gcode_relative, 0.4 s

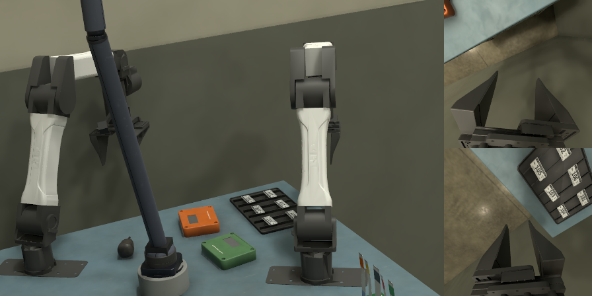R 399 -286 966, -5 1 -100, -4 100 1, 40. L 388 221 970, -3 -2 -100, 4 100 -3, 75. Camera -1234 -446 1619, 91 22 -35, 20 -97 -9

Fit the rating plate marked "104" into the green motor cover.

T1 G91 G1 X18.5 Y77.0 Z-18.9 A0.1 B-1.0 C14.0 S40.1
T2 G91 G1 X0.0 Y-0.1 Z0.0
